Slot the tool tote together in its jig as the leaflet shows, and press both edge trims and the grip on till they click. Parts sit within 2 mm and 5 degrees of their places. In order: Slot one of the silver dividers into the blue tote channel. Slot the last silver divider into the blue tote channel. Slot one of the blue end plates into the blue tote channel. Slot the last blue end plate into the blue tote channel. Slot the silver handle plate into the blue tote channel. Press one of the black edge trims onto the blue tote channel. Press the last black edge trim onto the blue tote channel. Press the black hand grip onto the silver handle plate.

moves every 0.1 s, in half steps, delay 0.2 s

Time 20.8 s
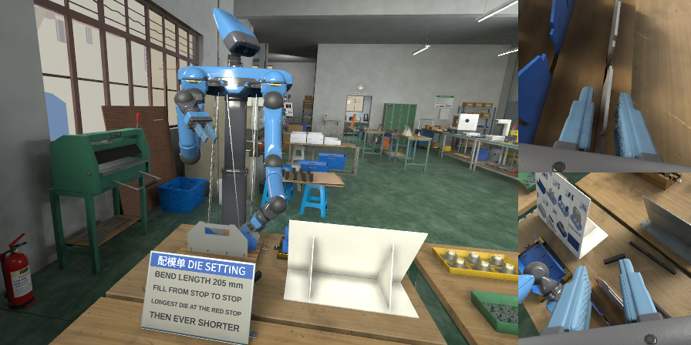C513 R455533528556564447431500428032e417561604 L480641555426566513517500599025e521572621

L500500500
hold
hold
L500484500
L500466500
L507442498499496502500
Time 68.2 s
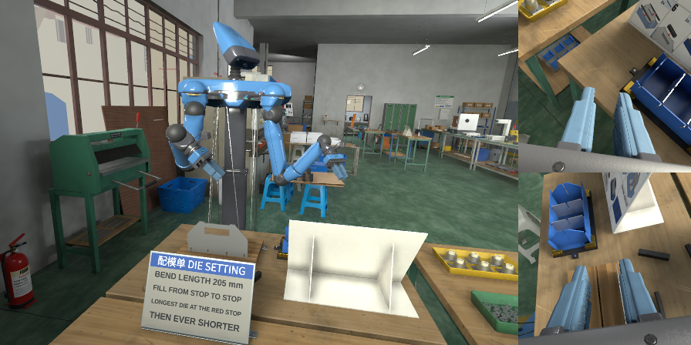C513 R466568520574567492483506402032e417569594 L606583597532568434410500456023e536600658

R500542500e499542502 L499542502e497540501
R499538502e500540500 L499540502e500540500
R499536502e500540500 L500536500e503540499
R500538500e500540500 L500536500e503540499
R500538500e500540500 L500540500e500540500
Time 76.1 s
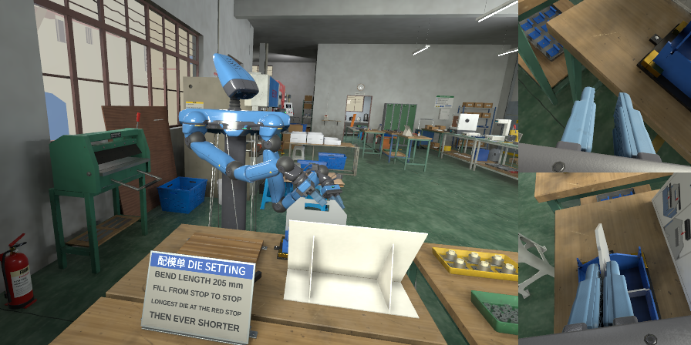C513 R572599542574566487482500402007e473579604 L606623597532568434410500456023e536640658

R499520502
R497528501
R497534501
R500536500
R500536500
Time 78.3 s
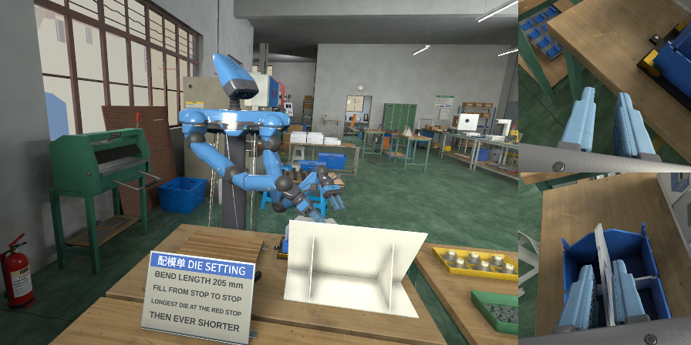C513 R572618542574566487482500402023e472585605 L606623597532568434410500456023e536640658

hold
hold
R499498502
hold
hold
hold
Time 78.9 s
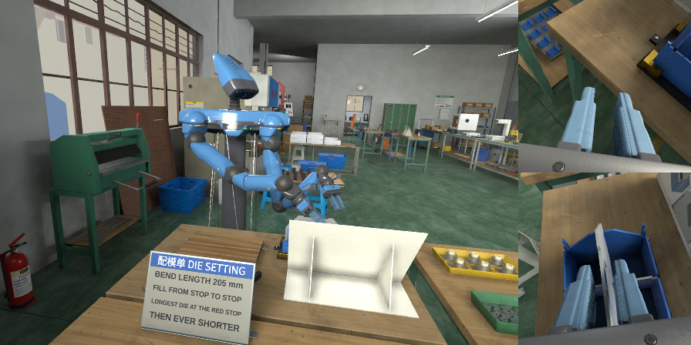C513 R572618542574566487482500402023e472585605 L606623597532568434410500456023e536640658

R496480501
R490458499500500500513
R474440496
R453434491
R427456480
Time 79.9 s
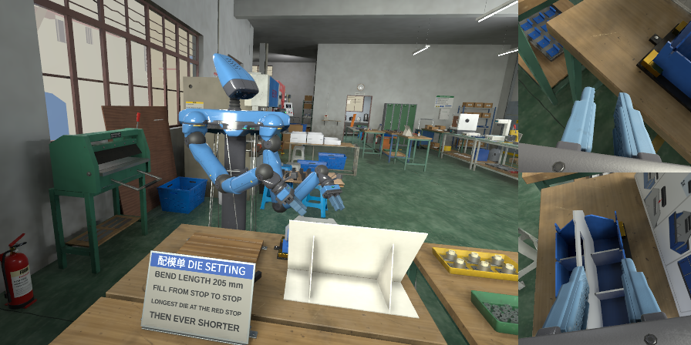C513 R548606535574566487482500402036e461595602 L606623597532568434410500456023e536640658

R397522466
R397522466500498500500
R397522466
R399522467501500498500
R399522467
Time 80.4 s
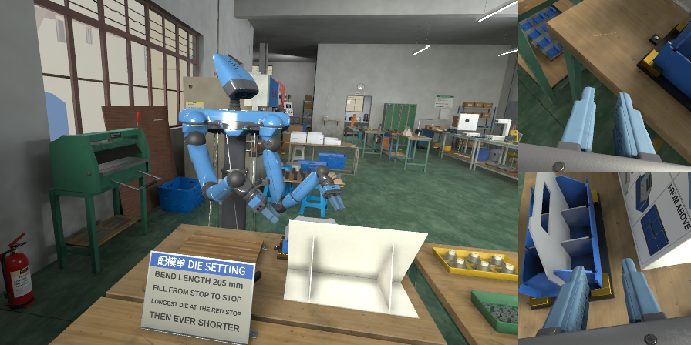C513 R520612526574566488484500401036e445605599 L606623597532568434410500456023e536640658

R399522467500498500500
R399522467500498500500
R401522468
R399520467501500498500
R399520467
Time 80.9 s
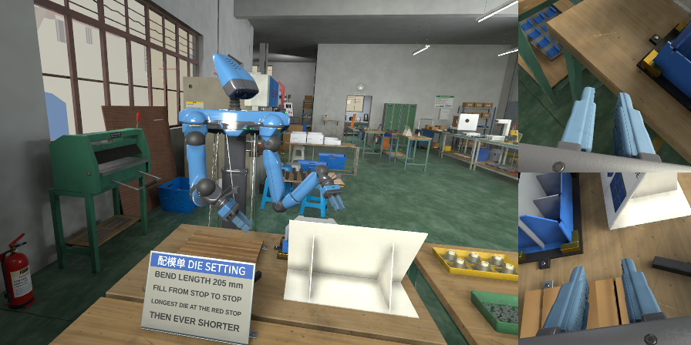C513 R492618517575565488484500401036e430609596 L606623597532568434410500456023e536640658

R399520467499498497500
R399520467
R399520467
R401520468500500500500
R401520468501500498500
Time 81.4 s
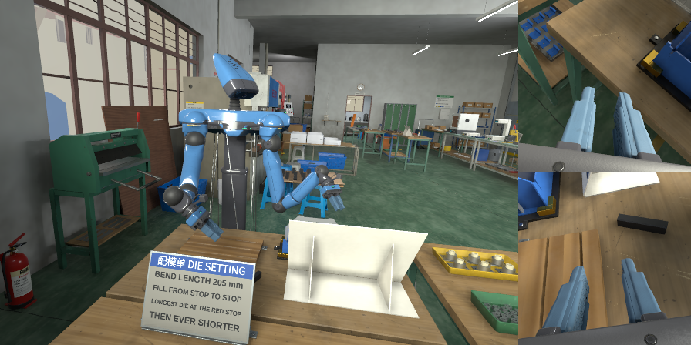C513 R464624508577563489485500401036e416607592 L606623597532568434410500456023e536640658

R407518469499500497500
R428514476
R452510484500500500500
R477504493
R494500498
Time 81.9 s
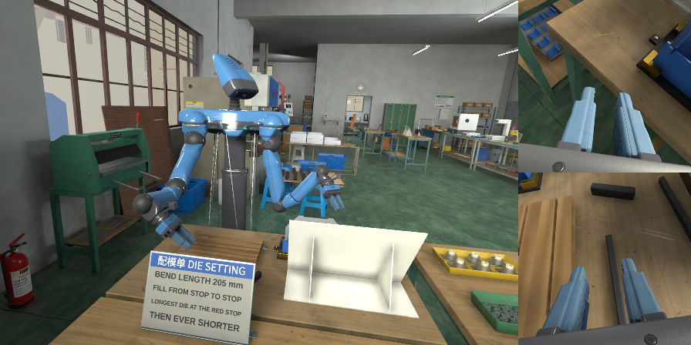C513 R440629500578562489486500401036e403599587 L606623597532568434410500456023e536640658

R500500500
hold
L500500500
R500510500e500512500 L500510500e500510500
R500526500e500528500 L500526500e500528500
R500540500e500540500 L500540500e497540501
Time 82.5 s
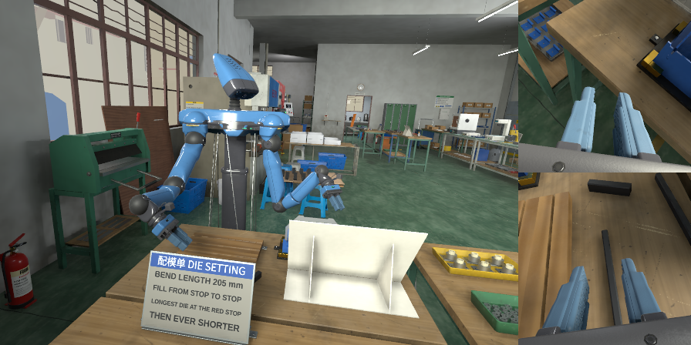C513 R438629500578562489485500401036e402597586 L606623597532568434410500456023e536640658

R500548500e500542500 L500548500e493542502
R500548500e500542500 L500548500e492542504
R500544500e500542500 L499544502e496542501
R500532500e500542500 L499532502e505540497
R500516500e500530500 L500516500e510528495
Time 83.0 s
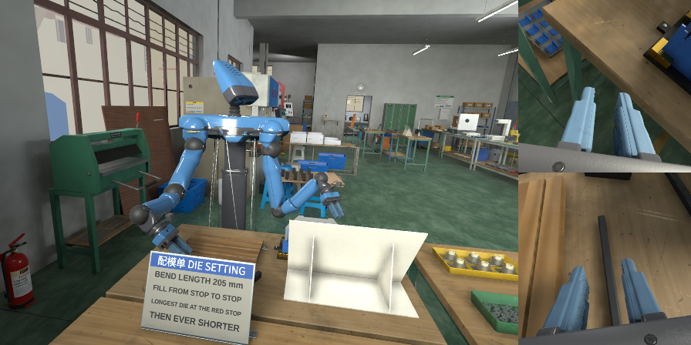C513 R438640500578562489485500401036e402606586 L606634597532568434410500456023e535650659

hold
hold
hold
hold
R504508501
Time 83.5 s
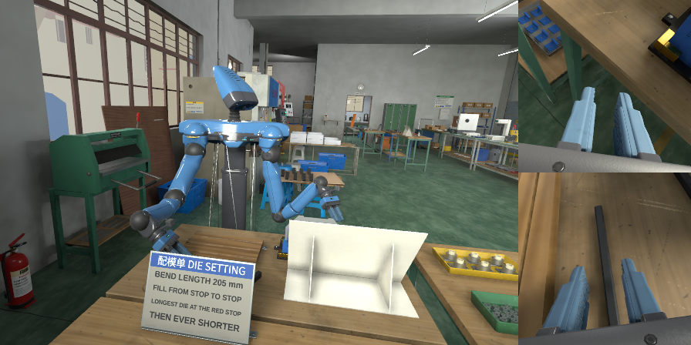C513 R438645499578562489485500401036e402612585 L606638597532568434410500456023e536655658

R509516499
R513524498
R518526497
R515524499
R511516497
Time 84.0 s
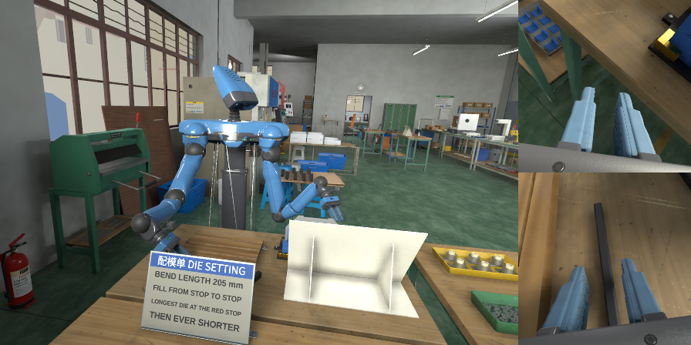C513 R439647499578562489485500401036e403612585 L606638597532568434410500456023e536655658

R504508499
hold
hold
R500500500500500500464
R500500500
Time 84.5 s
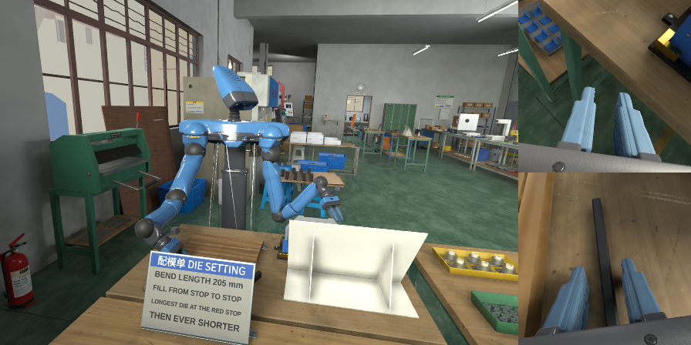C513 R442652499578562489486500401036e404612585 L606638597532568434410500456023e536655658

hold
hold
hold
hold
hold
hold
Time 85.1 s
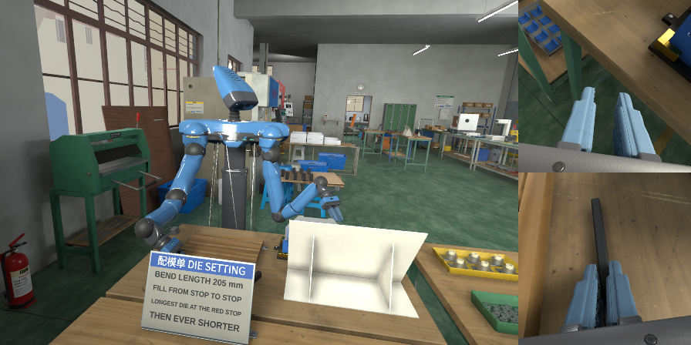C513 R442652499578562489486500401012e404612585 L606638597532568434410500456023e536655658

R500480500
R500458500
R501430503
R505408504
R509396505
R513394506
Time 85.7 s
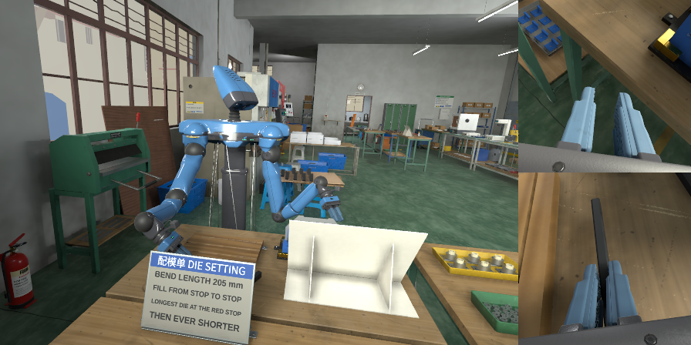C513 R442643499578562489485500401011e404612585 L606638597532568434410500456023e536655658

R520396509
R529400514
R543408523
R558422529
R578450538
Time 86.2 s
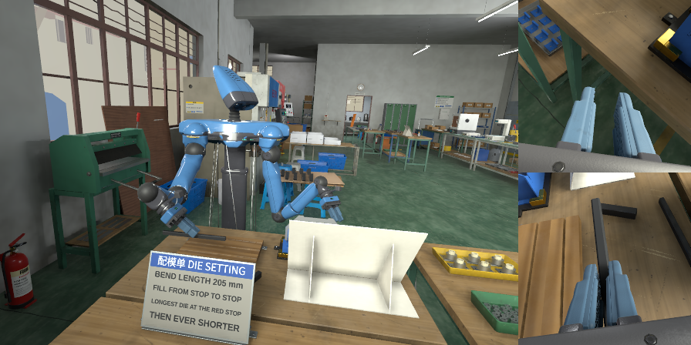C513 R447615501578562489485500401011e406607582 L606638597532568434410500456023e536655658

R591478544500500500500
R594494546
R594498546500500500500
R596500546
R596500548
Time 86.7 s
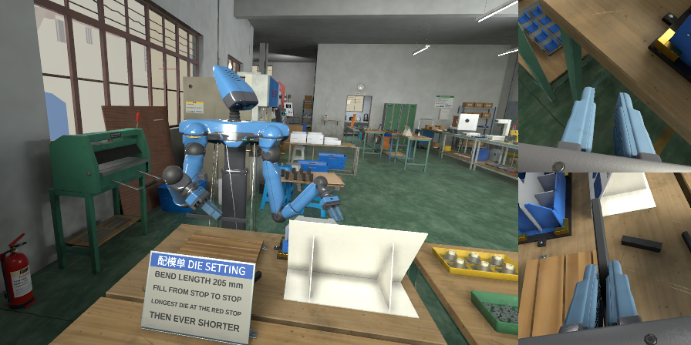C513 R469603511577562488485500401011e418611584 L606638597532568434410500456023e536655658

R594498548500500500500
R594500546
R596498546
R596498548500500500500
R594500548
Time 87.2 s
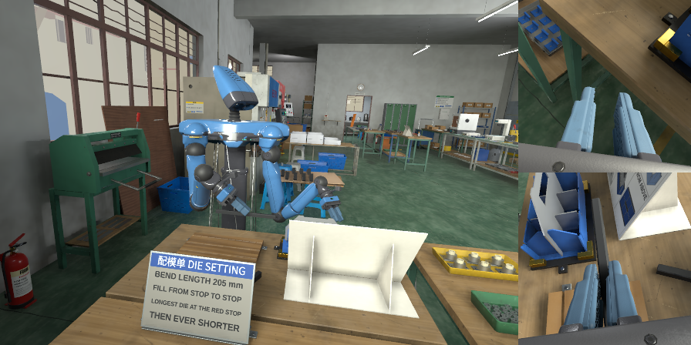C513 R495603524577563488485500401011e432616591 L606638597532568434410500456023e536655658

R594500546
R596498546
R596498546
R594498548500502500500
R594498548
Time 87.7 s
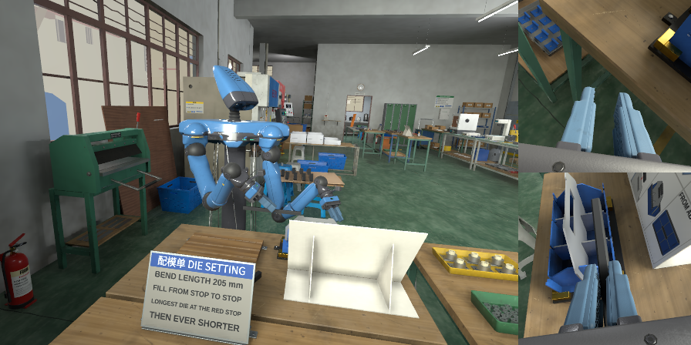C513 R519603536577563488485500401011e447617597 L606638597532568434410500456023e536655658

R596498548499500497500
R594498546499500497500
R593504545
R591516544
R580542539499502497500
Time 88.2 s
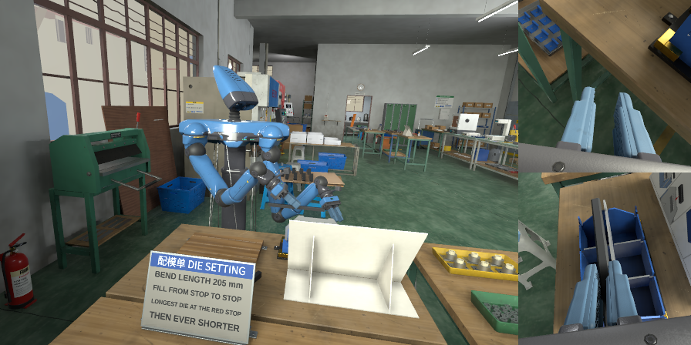C513 R549603550577563488484500401011e462614605 L606638597532568434410500456023e536655658

R563566531
R541586522
R523590512
R509576505
R501552503
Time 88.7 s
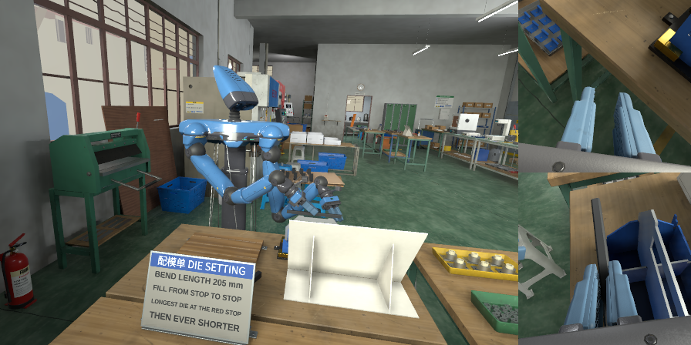C513 R569617559577562487483500401011e469616614 L606638597532568434410500456023e536655658

R500524500
R500508500
hold
hold
R498504499
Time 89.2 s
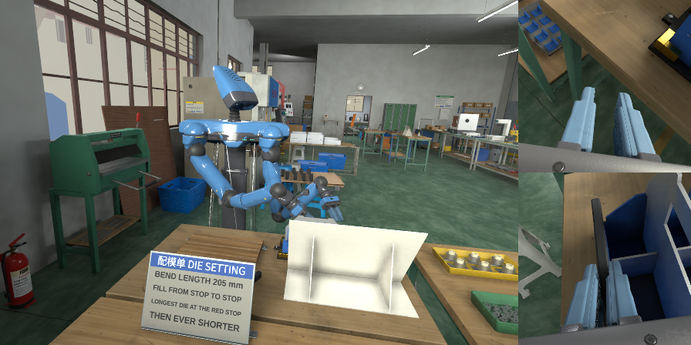C513 R570629560577562487483500401011e467620616 L606638597532568434410500456023e536655658

R498510499
R498512499
R498510499
R500510500
R500510500
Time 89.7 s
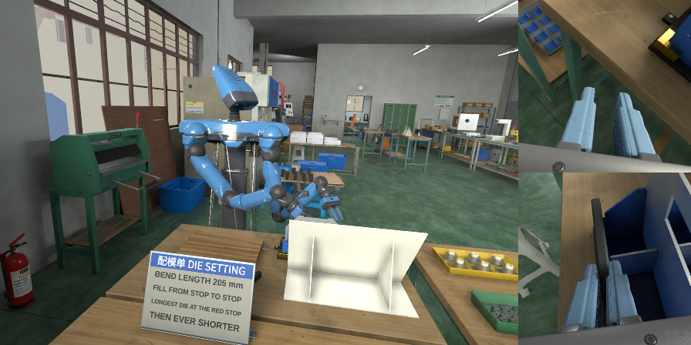C513 R570631560577562487483500401011e467621616 L606638597532568434410500456023e536655658

R499510502
R499512502
R500512500
R500510500
R498508499
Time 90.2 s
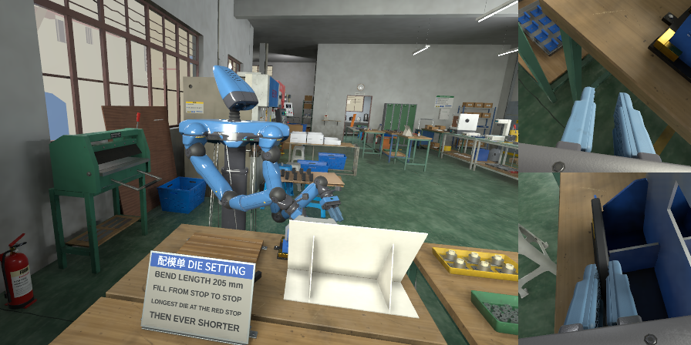C513 R570634560577562487483500401011e466622617 L606638597532568434410500456023e536655658

hold
R499506502
hold
R499506502502500501521
R499502502
R499500502500500500500
R499498502
hold
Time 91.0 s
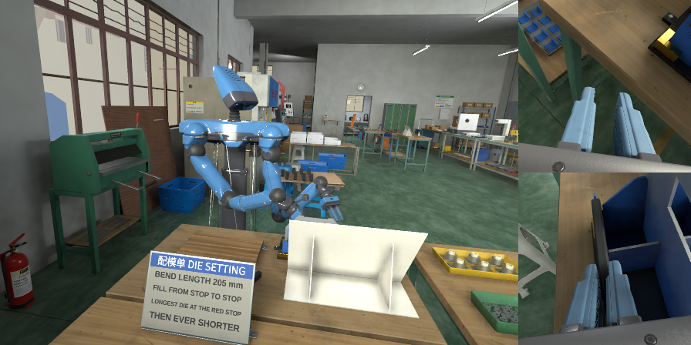C513 R570635560578562487483500401011e466622617 L606638597532568434410500456023e536655658

hold
hold
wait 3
R498480499500500500504
R494458500
R488430498
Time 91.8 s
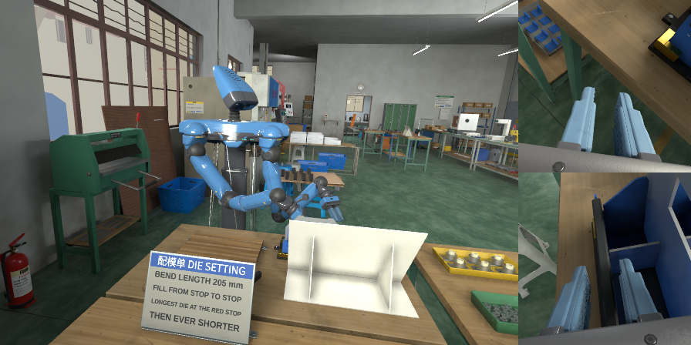C513 R570635560578562487483500401032e466622617 L606638597532568434410500456023e536655658

R482410496500502500500
R470402490500504500500
R452410484500506500500
R433426474499510502500
R416450466499512502500
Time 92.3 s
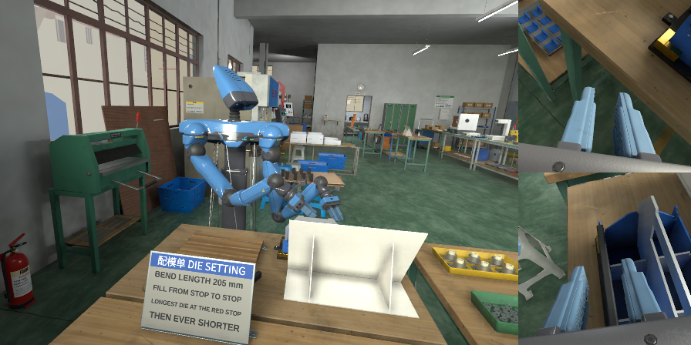C513 R567618559578562486482500402036e467617614 L606638597532568434410500456023e536655658

R404474460502514501500
R400494459502516501500
R397500460499516502500
R397502460499516502500
R397502462502516501500
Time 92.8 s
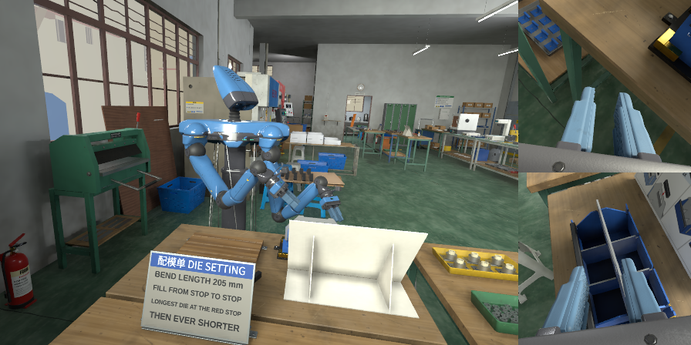C513 R542603550575562476470500405036e459620608 L606638597532568434410500456023e536655658

R395502461502516501500
R394502463501516503500
R394502465499516502500
R395502468500516500500
R394502470502516501500
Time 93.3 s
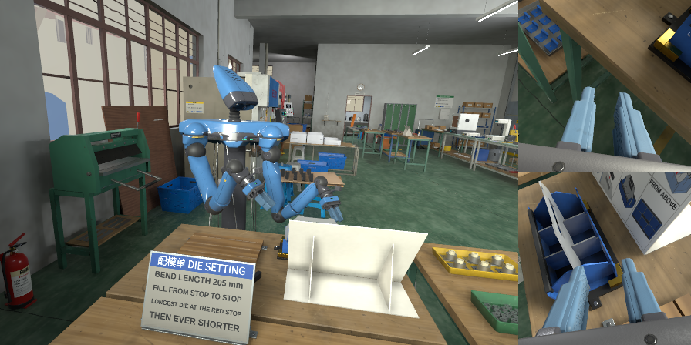C513 R517603540570563466457500410036e446626605 L606638597532568434410500456023e536655658

R394502471501516503500
R394500471499516502500
R393500473500518500500
R392500475500518500500
R394500478500516500500
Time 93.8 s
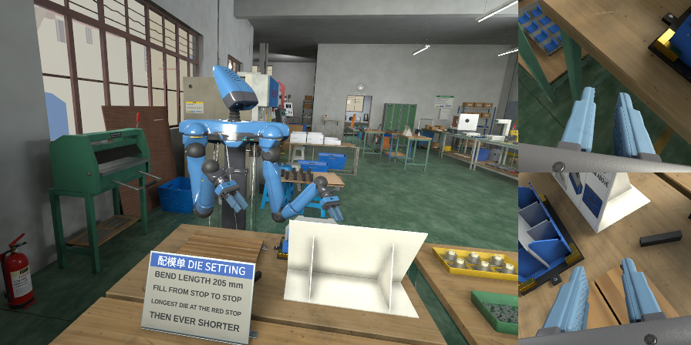C513 R484603531563563455442500418036e432630602 L606638597532568434410500456023e536655658

R393500480502516501500
R393500480501516503500
R392500482499516502500
R392500483500518500500
R391500485500518500500
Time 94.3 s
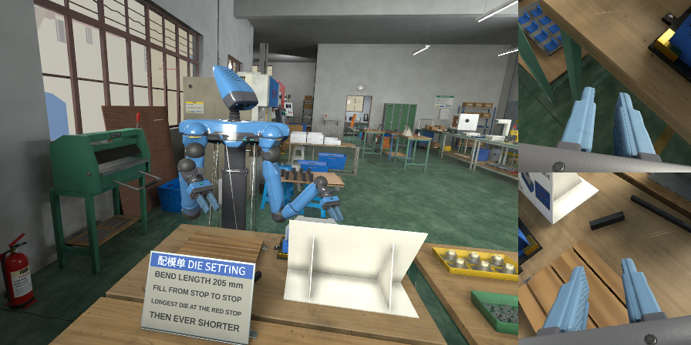C513 R457603526556563447431500428036e417632601 L606638597532568434410500456023e536655658

R391500487500516500500
R390500489500516500500
R390498489500518500500
R389498491500518500500
R391500494499516502500
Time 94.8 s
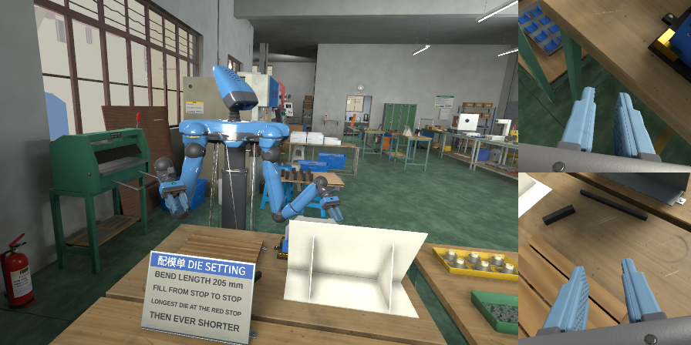C513 R424604522546563438420500441036e403633602 L606638597532568434410500456023e536655658

R390500496499516502500
R389500497500518500500
R389498497500518500500
R391498500500516500500
R390500502498516499500
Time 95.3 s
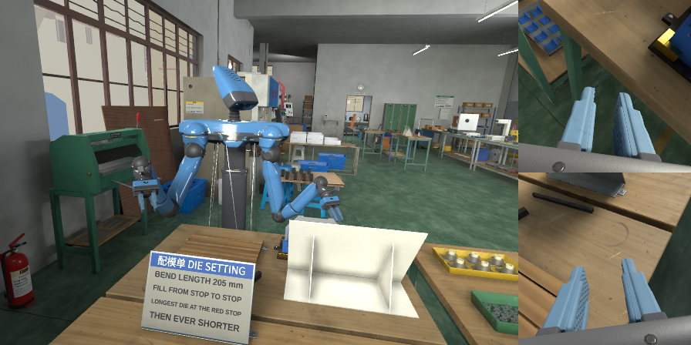C513 R393603520535563431411500454036e389631604 L606638597532568434410500456023e536655658

R389500504498518499500
R389498506500518500500
R390498508499516502500
R392500509499516502500
R391500511498518499500
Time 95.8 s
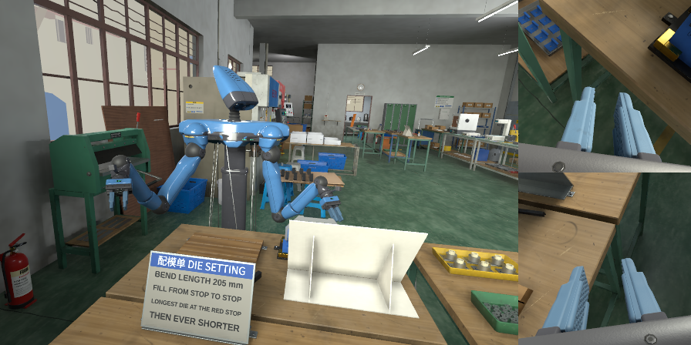C513 R362603521525563426405501469036e375628607 L606638597532568434410500456023e536655658

R391500511498518499500
R391508513499518502500
R395520512499516502500
R412548511500514500500
R429572510498512499500
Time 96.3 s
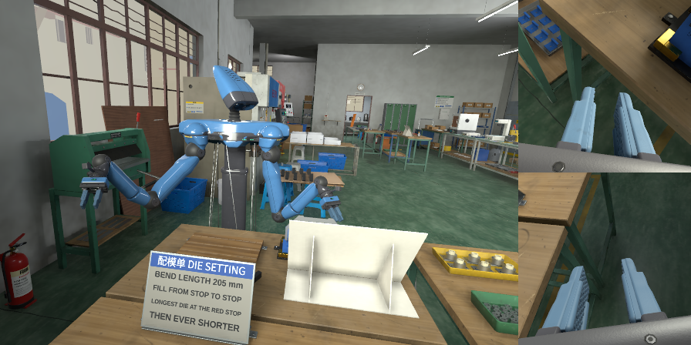C513 R332604524512562423401500484036e363623611 L606638597532568434410500456023e536655658

R453590508
R473592504499504502500
R489574501
R497550501
R502526501
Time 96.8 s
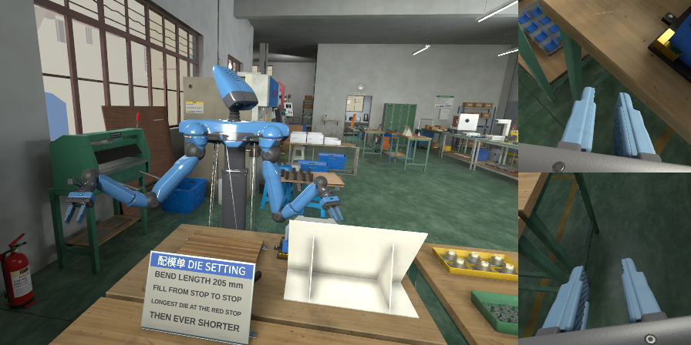C513 R315624526506561421400500493036e362628619 L606638597532568434410500456023e536655658

hold
hold
R500498500
hold
B498495502
B494487505
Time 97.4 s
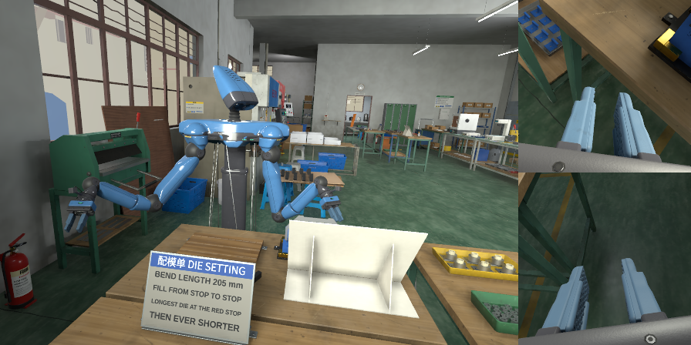C513 R314631526505561421400500493036e364631620 L606638597532568434410500456023e536655658

B490478509
B487471512
B485464514
B483460516
B482458517
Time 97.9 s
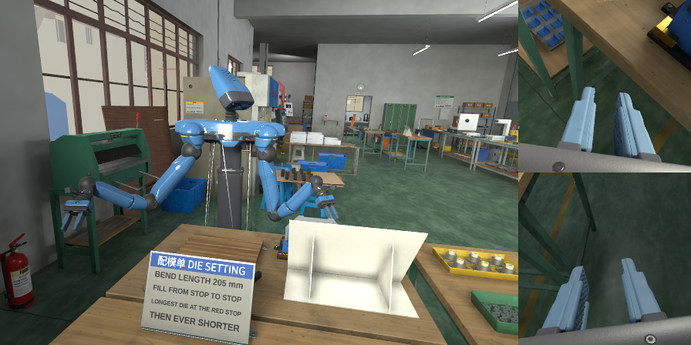C513 R310631526507562422400500491036e357631621 L600639604534568435411500454023e528655664

B482457518
B482458517
B483462516
B485467513
B489473511
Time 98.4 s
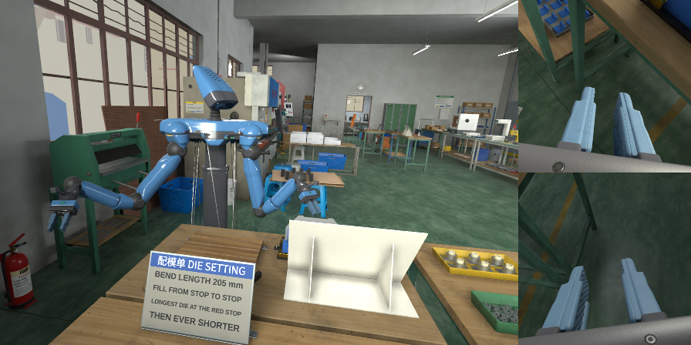C513 R297631525512561422401500484036e337631624 L581638622538568437415500448023e506655677

B492481508
B496490504
B498496503
B499496507
B498491515
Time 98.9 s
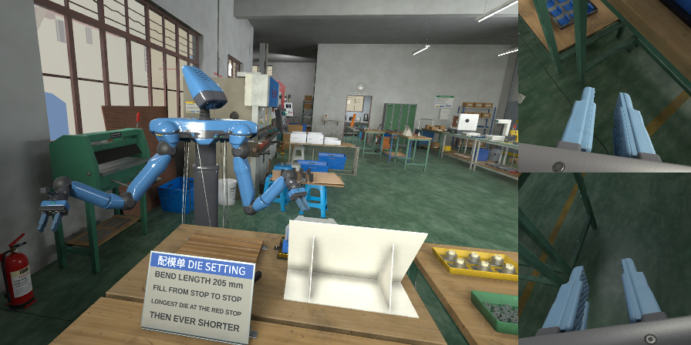C513 R289631524515561423402500481036e327631624 L570638631541568439417500445023e493655684

B497485523
B495479531
B494474538
B494470545
B494467552
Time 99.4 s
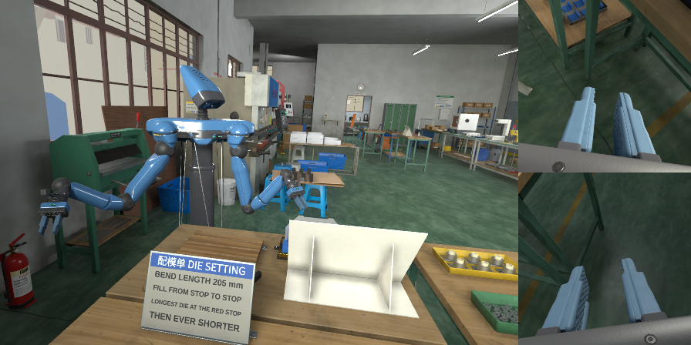C513 R296631516520562424403500474036e326631618 L569639643545568442421500439023e487655689

B493463558
B492459563
B492455568
B492453573
B491451576
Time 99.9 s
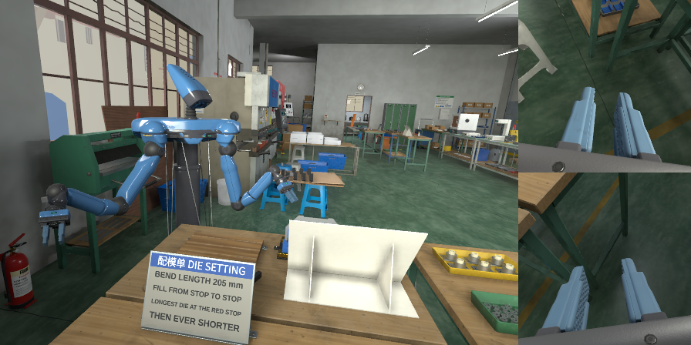C513 R317631495536562430411500455036e325631601 L558639675556568452435500424023e468655704

B491449578
B491448580
B491447582
B491447582
B491447581
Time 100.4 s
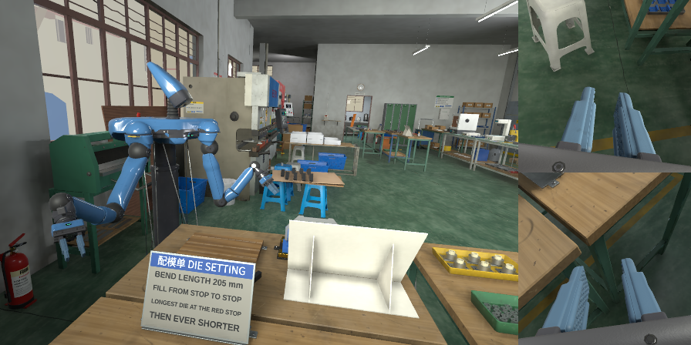C513 R353631473555561443428500431036e330631577 L531638715567568470460500408023e438655717

B491448580
B491449577
B492451575
B492454571
B492457566
